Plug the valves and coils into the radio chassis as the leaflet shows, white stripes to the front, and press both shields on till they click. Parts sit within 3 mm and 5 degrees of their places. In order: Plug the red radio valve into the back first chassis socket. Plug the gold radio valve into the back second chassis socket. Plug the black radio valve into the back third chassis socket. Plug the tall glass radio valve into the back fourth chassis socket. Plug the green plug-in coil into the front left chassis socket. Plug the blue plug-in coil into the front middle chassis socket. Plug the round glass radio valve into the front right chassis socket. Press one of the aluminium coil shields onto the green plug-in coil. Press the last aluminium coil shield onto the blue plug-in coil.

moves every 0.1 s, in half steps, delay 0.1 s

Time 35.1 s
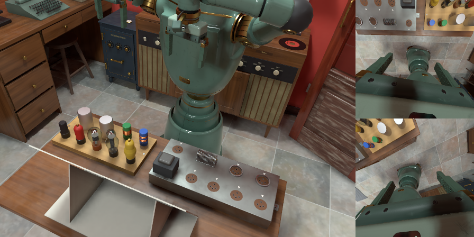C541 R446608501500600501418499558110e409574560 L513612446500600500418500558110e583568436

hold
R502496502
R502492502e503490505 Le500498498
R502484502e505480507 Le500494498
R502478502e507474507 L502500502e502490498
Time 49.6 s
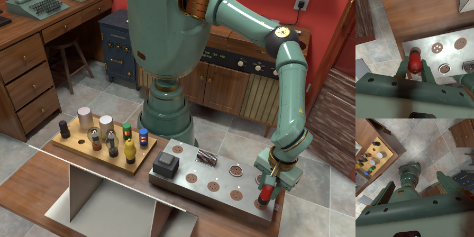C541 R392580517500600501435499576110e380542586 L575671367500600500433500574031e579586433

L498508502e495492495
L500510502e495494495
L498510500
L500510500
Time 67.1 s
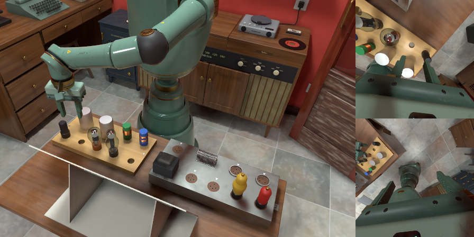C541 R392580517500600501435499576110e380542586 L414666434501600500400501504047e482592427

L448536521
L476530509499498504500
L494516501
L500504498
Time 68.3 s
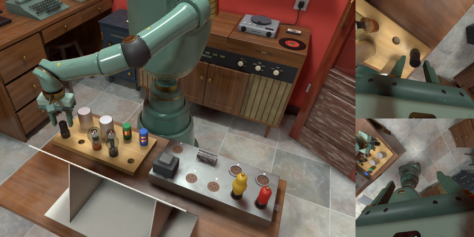C541 R392581517500600501435499576110e380542586 L407682436501600500400501502047e474602437

L500512500
hold
hold
L502498500500500500492
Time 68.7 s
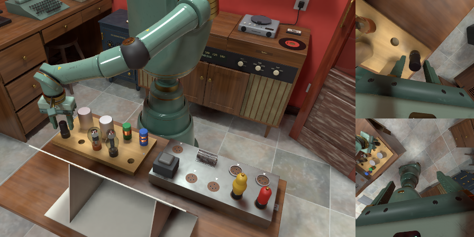C541 R392580517500600501435499576110e380542586 L407683436500600499400500502047e474603437

hold
L500498500500500500492
hold
L500500500500500500492
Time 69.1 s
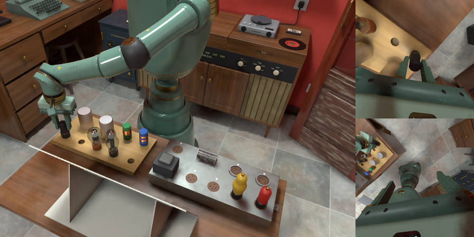C541 R392580517500600501435499576110e380542586 L407683436500600500400500502031e474603437

L502500500
hold
hold
L500486500500500500492
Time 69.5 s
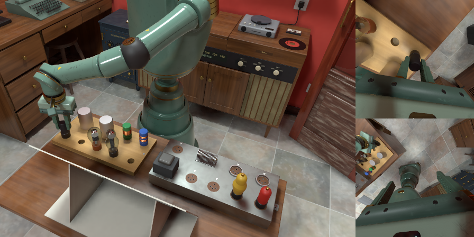C541 R392580517500600501435499576110e380542586 L407683436500600500400500502027e474603437

L500468500
L502438500
L508418499
L515408494502502500500e521440467
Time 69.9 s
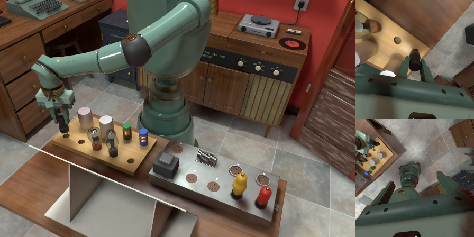C541 R392581517500600501435499576110e380542586 L407674436500600499400500502027e475599435

L522410491
L532418489500502498500
L541428484500502498500
L554438478500504498500
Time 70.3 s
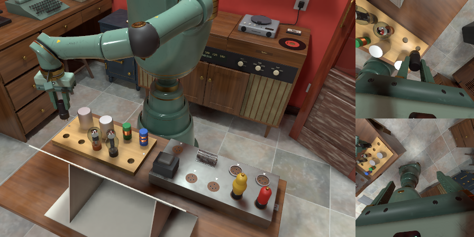C541 R392581517500600501435500576110e380542586 L412655434500600499400500504027e481587427

L562450475500504498500
L573460470500506498500
L582472468502506498500
L590484463502506498500
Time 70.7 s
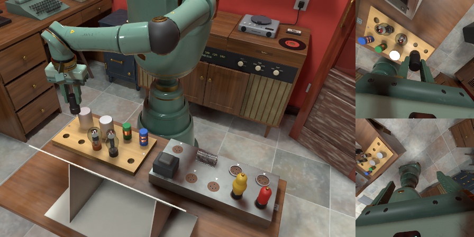C541 R392580517500600501435500576110e380542586 L429645427500600500400500508027e499579418

L597494460500506500500
L599502458500508500500
L599506458500508498500
L601510458500508498500
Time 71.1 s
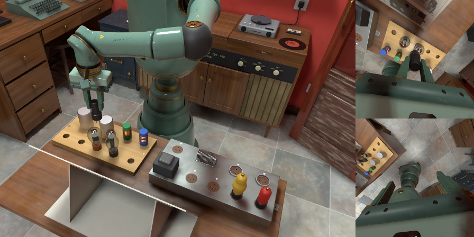C541 R392580517500600501435500576110e380542586 L447645420499600500401499513027e515579414

L599510460500508498500
L599510460500506498500
L599510458500506498500
L601510458500508498500
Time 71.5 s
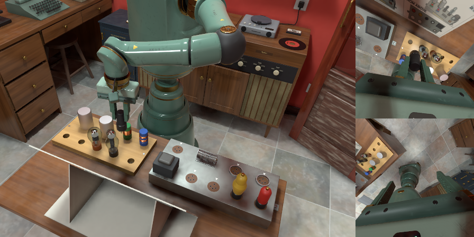C541 R392580517500600501435500576110e380542586 L468647411499600500402500518027e537581413

L601510460500508498500
L599510460500506500500
L597510460500506500500
L599510458500508498500
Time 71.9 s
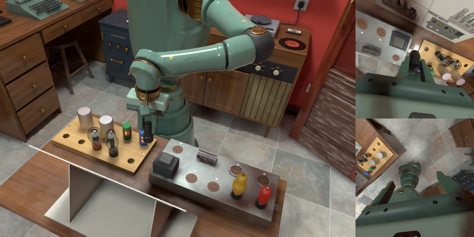C541 R392580517500600501435500576110e380542586 L490649402499600500403499524027e557582419

L599512458500508498500
L597512460500506500500
L597514462500506500500
L597518462500508500500
